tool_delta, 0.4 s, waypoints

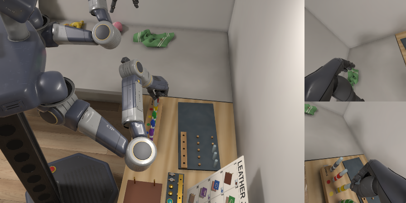R 17 868 866, 0 100 1, 84 -1 54, 0, tips 15 41 124, 17 53 126, 6 43 74, -10 40 66, -21 39 60. L -125 660 1224, 0 100 0, -91 0 -40, 96, tips 15 12 123, 21 -106 124, 4 -106 125, -13 -107 122, -28 -104 102. Base. Camera 1041, 0 72 69, 100 0 0

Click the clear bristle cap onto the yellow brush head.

R501498515500500500500t501510497i501489496m500500496r500500496l501501496 L500500500500500500500 B500500500
